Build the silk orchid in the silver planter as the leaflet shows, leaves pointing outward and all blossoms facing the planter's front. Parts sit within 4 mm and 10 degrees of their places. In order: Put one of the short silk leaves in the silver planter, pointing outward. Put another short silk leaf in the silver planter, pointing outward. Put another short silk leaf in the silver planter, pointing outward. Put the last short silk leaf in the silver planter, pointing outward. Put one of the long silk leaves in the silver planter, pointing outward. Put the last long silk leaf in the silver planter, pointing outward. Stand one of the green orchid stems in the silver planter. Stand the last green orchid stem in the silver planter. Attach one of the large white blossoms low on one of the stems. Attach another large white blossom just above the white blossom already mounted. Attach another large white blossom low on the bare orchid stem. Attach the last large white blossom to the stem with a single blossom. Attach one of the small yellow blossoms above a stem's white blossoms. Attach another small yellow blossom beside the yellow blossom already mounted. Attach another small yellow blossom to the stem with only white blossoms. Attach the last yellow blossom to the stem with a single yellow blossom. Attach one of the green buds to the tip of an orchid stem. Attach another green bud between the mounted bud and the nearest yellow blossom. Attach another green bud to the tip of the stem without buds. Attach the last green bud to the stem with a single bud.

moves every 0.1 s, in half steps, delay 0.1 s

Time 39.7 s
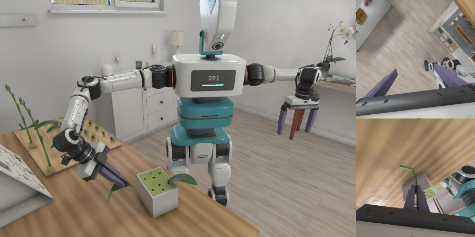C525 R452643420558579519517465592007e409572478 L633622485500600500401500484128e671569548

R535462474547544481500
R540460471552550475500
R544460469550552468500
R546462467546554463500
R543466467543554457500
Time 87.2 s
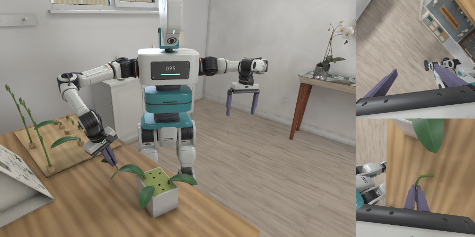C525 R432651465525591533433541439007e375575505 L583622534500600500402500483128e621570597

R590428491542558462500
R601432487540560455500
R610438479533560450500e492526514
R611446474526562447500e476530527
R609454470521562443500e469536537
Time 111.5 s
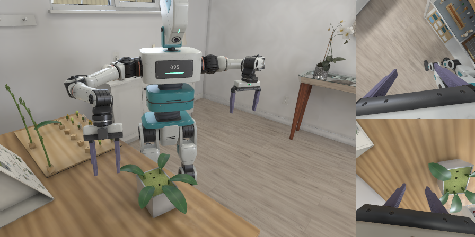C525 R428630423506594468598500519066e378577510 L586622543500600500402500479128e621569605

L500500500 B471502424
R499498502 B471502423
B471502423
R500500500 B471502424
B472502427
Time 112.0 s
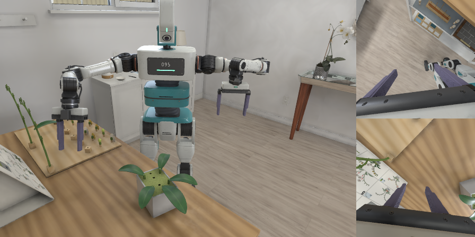C525 R380630462497594467599500490066e358576560 L566622531500600500400500508128e618569581

R500500500 B475502432
R501500498 B477501439
B480501447
R501500498 B483501456
B487501465
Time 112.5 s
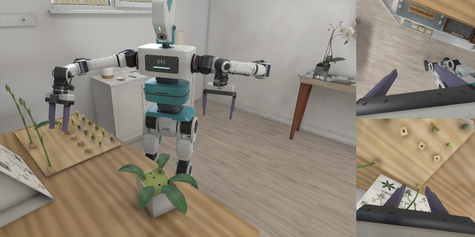C525 R352630503489594469594500467066e352577601 L549622526500600500405500531128e611569563

R502500497 L503500500 B491500476
B495500487
R502500497
hold
hold
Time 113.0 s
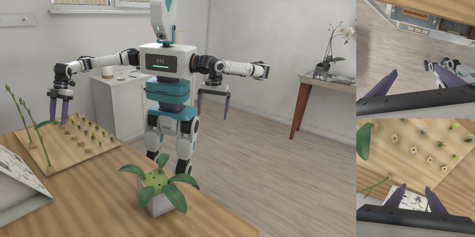C525 R346630514487594469592500461066e353576609 L544622526500600500407500537128e609569560

hold
hold
R489502514
R477504530500502500500
R461506548500506500500
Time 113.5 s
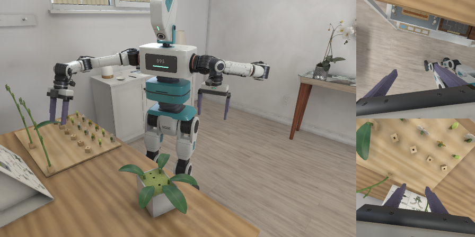C525 R345631516487594470592500461066e352577612 L544622526500600500407500537128e609569560

R450506562500508500500
R442508572501512498500
R437510578501514498500
R435512578501516498500
R435512578501518498500
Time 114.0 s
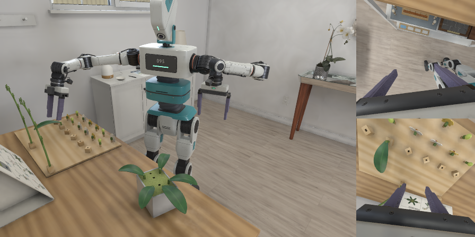C525 R330633534484595471587500451066e348576629 L544622526500600500407500537128e609569560

R436512577501518498500
R436516577502518501500
R437520572502520501500
R442524566501520498500
R451528551501516498500
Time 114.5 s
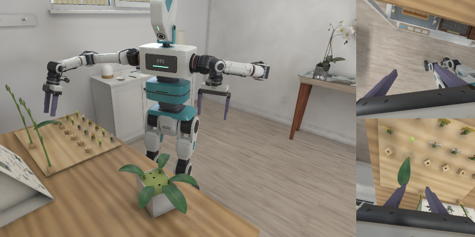C525 R312637554480595475577500437066e349574643 L544622526500600500407500537128e609569560

R464530533500512500500
R479524514
R490516503502502501500
R498508499
R500504500
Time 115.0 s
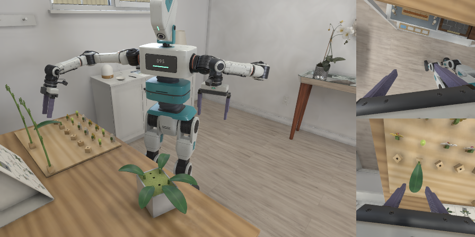C525 R305643560479595477572500431066e349574644 L544622526500600500407500537128e609569560

hold
R500500500
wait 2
R501498498
hold
R500500497
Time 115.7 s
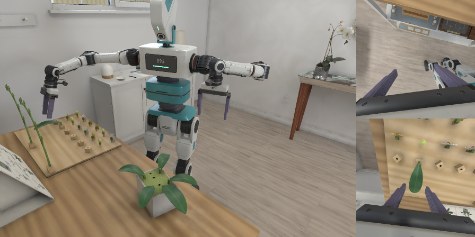C525 R305643560478595478572500431066e349574644 L544622526500600500407500537128e609569560

hold
R500500500
hold
R498508499
R495526496498502499500
R490546493
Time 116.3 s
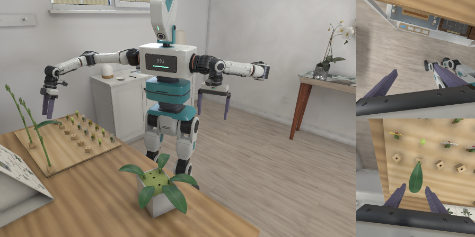C525 R305646559479595477572500431066e349575643 L544622526500600500407500537128e609569560

R487556487500502500500
R490552487
R492540491
R495524496500500500500
hold
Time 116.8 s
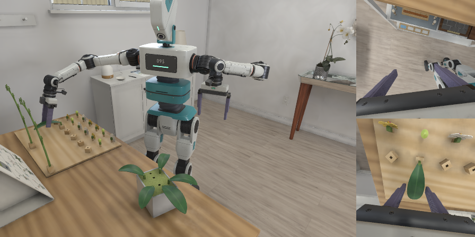C525 R302658557479595478572499430066e349579638 L544622526500600500407500537128e609569560

hold
R499498502500500500460
R497500500500500500460
R498500499500500500460
R501500498500500500460
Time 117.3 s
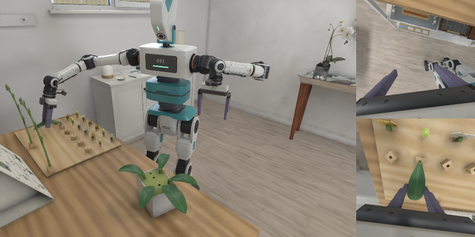C525 R302658557479595478572499430052e349579638 L544622526500600500407500537128e609569560

R501498498500500500490
R500500500500500500490
R500500500500500500490
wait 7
R500482500500500500507
R500462500
R501448498500502500500
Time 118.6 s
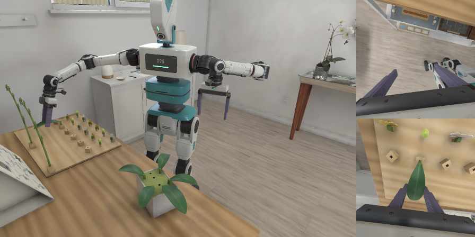C525 R302654557479595478572500430052e349578639 L544622526500600500407500537128e609569560

R505446496501504498500
R520452487504520495500
R538462474507538490500
R564472456510552487500e500498432
R584480443511562483500
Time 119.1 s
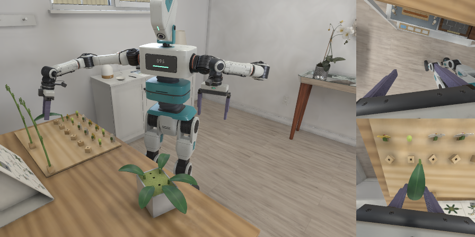C525 R310642551481597487551499414052e348577631 L544622526500600500407500537128e609569560

R594486434507566480500
R599492430505564481500
R599494430502560481500
R597496430501556483500
R586496438499544484500
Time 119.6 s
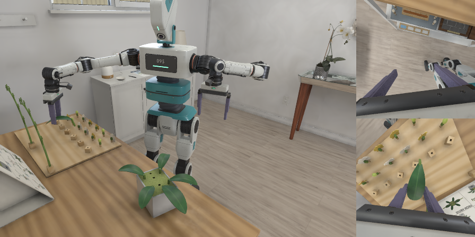C525 R337639533495600500495499400052e354578607 L544622526500600500407500537128e609569560

R571498447499532489500
R553498460498518493500
R536498472
R518500486498502499500
hold
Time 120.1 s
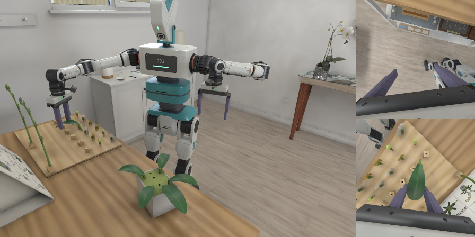C525 R350639523500600500479500402052e358579598 L544622526500600500407500537128e609569560

R500500500
hold
B500500501
B500500511
B500500528
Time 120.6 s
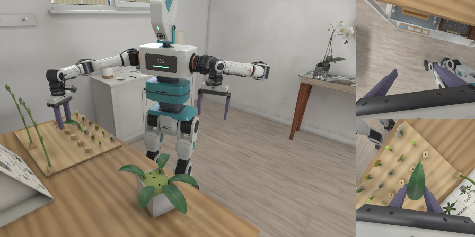C525 R351639522501600499480499402052e358579597 L545622527500600500407500536128e610569562

R502500497502500501500 B500500545
L504500501 B500500554
B500500554
B500500546
R499500502 L497500500 B500500531
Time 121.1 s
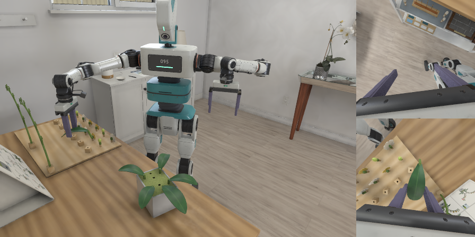C525 R373639499500600500498500400052e366579573 L563622539500600500402500518128e620570586

B502500514
R496500502 L497500498 B510500509
B524500517
R501504496 L500502497 B539501529
L502504497 B550502538
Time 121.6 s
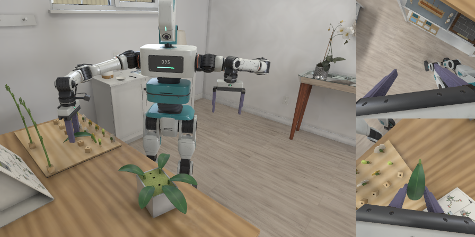C525 R380639482500600499505499400052e368579555 L567622536500600500401500511128e621569586

B555502543
B554502542
B547502536
B535501527
B520500516
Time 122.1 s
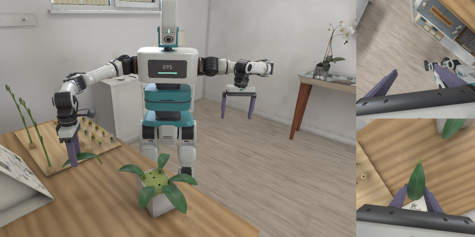C525 R400639441500600501520501402052e377579512 L577622521500600500400500496128e622570579

R498496506
hold
L499498502
hold
hold
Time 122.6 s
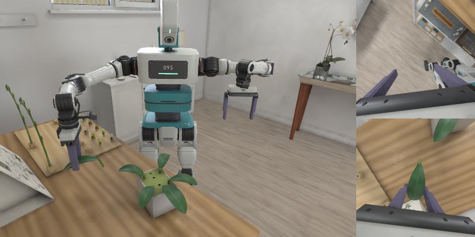C525 R401639439500600500520500402052e377579511 L577622521500600500400500496128e622569579

hold
hold
R515496509
R533494520500504500500
R551490532500512503500
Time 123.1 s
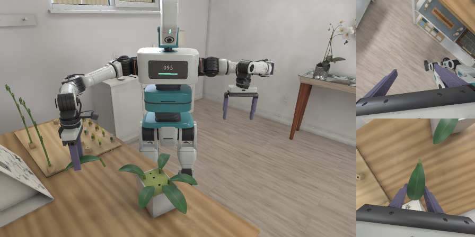C525 R404638441500600499519500402052e377579511 L577622521500600500400500496128e622569579

R569486538501520506500
R587482544500534510500
R599478546502550514500
R607476542502560517500e560474455
R610478537505564516500e576448447
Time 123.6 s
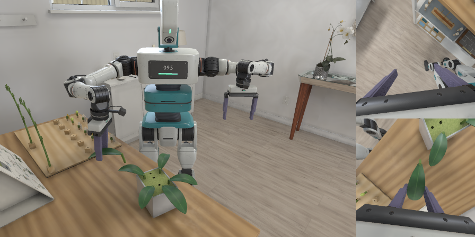C525 R428633453489599502482500402052e384578505 L577622521500600500400500496128e622569579

R612478528507568518500e594430446
R611482520509572517500e615430452 Le500500500
R599488513511570516500e619444463
R582496505510564513500e608470477
R560506501508552509500e585490487
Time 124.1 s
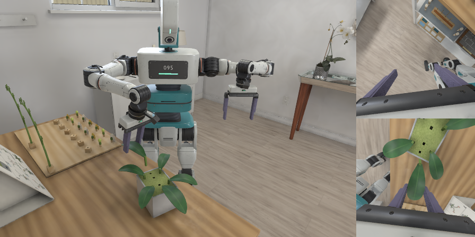C525 R456629458479595522427500432052e414563494 L577622521500600500400500496128e622569578

R541516499506538505500e560502494
R521518499503520502500e532508497
R508514499502508501500e513512500
R503508500e502508501
R500504500
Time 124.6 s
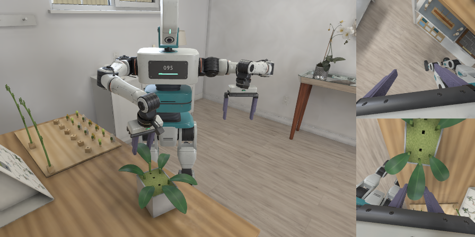C525 R462633458481594529415500447052e423564494 L577622521500600500400500496128e622570578

hold
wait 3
R499500502
R498500503
hold
hold
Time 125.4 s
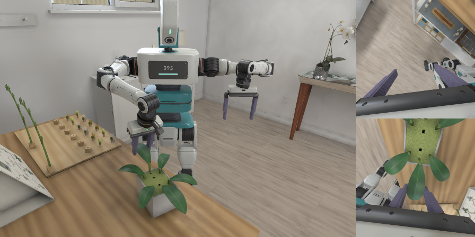C525 R461633459481594529415500447052e423564494 L577622521500600500400500496128e622570579

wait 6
R502502501
R504504501
R504506501498498499500
R503508500
R500508500
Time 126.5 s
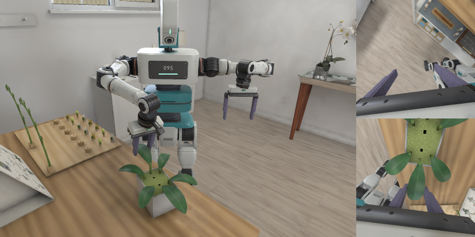C525 R462634459482594528416500446052e422565494 L577622521500600500400500496128e622570578

R500510500
R500510500
R500508500
R500508500
R500512500
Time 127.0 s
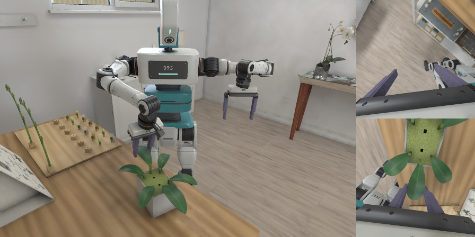C525 R462636459482594528416500446052e422566494 L577622521500600500400500496128e622570578

R501500498
hold
hold
hold
hold
hold
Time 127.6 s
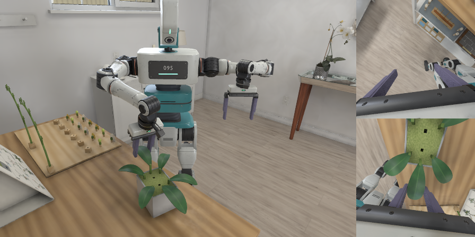C525 R462636459481594528416500446052e422566494 L577622521500600500400500496128e622570579

R501492498
R500484497
R498486499
R498492499
R498496499
hold
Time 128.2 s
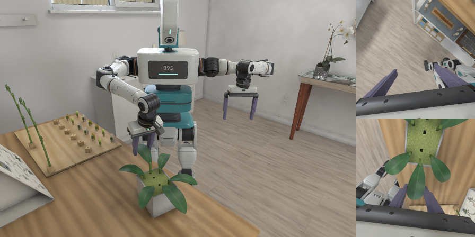C525 R462633458482594528416500446052e422564494 L577622521500600500400500496128e622570578

hold
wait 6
R502502501502500501500
R500504503
R500506503504498501500
R499508502504498501500
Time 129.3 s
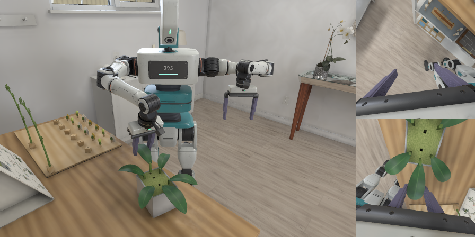C525 R462634459481594530416500446052e424565494 L577622521500600500400500496128e622570578

R500510500
R498510499
R500508500
R500508500
R500510500
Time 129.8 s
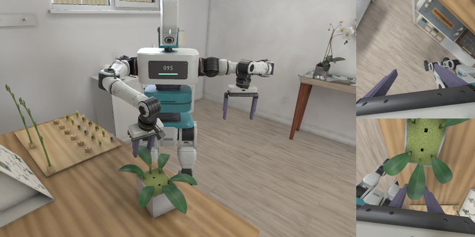C525 R462637459480593531416500445052e425567494 L577622521500600500400500496128e622570578

R500510500
R500510500
R500512500
R500512500
R500510500
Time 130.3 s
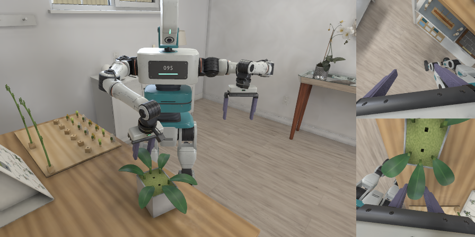C525 R462640459481593531416500445052e425568493 L577622521500600500400500496128e622570578

R501510498
R501512498
R500510500
hold
hold
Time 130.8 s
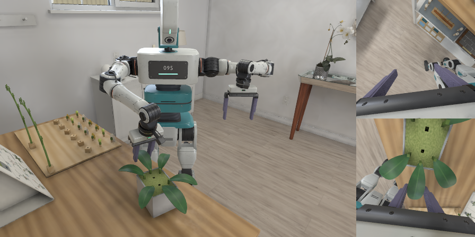C525 R462642459481593530416500445052e425569493 L577622521500600500400500496128e622570578

hold
R500502500500500500510
hold
hold
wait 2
R500498500
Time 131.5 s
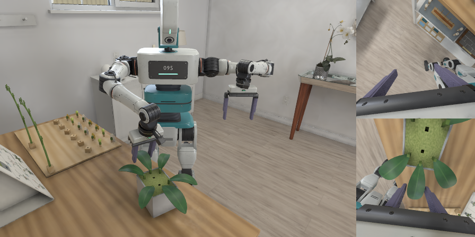C525 R462642459481593530416500445062e425569493 L577622521500600500400500496128e622570579

R502488497
R506472492
R503458490
R493450490
R468450496497498498500
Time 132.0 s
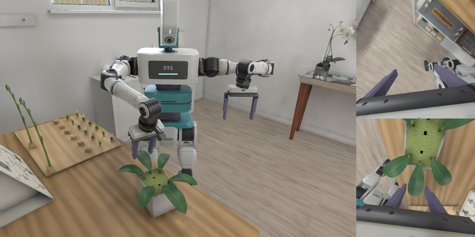C525 R462634457481593530416500445062e426565494 L577622521500600500400500496128e622570578

R435454506494496495500
R408458515492494494500
R390458521492494494500
R383460524492494494464
R379462526492494494500
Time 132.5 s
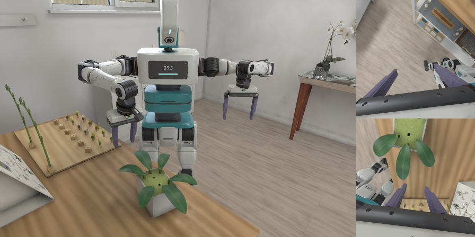C525 R437622460484596521419500441062e395558500 L577622521500600500400500496128e622570579

R379464526492494494500
R378466527494494495500
R378468527495496496500
R378468527494496495500
R380468528495494494500e430500578
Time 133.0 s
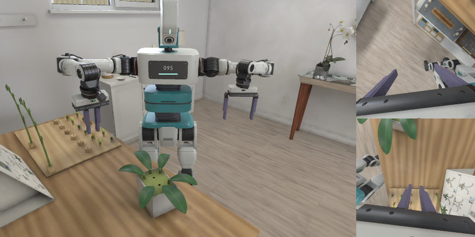C525 R404613467489599513422500437026e368556519 L577622521500600500400500496128e622570579

R380468528495494494500e440500578
R378470527494494495500e449504577
R378472527494496495500
R380474528494496495500
R378476527494494495500
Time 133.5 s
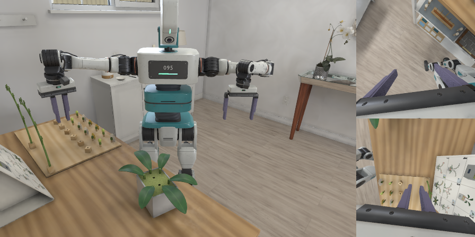C525 R370604475495600506426501433026e354558540 L577622521500600500400500496128e622570579

R381478527492492494500
R388482525492494494500
R405490522494494495500
R424500517494496498500
R449506511496498499500
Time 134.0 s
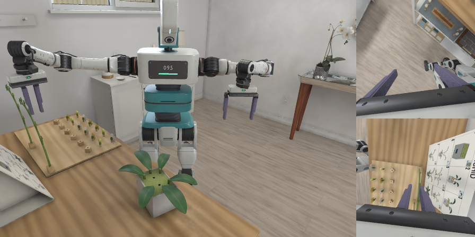C525 R342601481502600499430500429026e350561551 L577622521500600500400500496128e622570579

R474510505498498499500
R490510500
hold
hold
hold
hold
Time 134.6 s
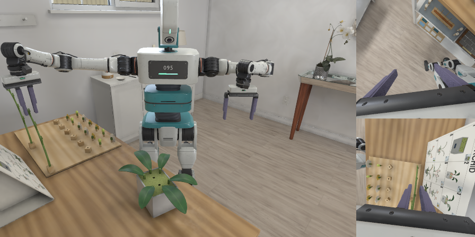C525 R339603482502600498430500428026e349562552 L577622521500600500400500496128e622569579

hold
R501500498
hold
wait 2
R501518498
R501540498
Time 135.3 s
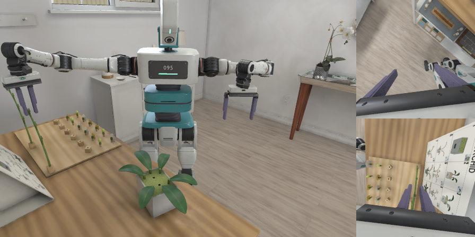C525 R339604481502600498430500428026e349562552 L577622521500600500400500496128e622569579

R501558498
R501564498
R500552500499500502500
R500534500
R500516500500500500500
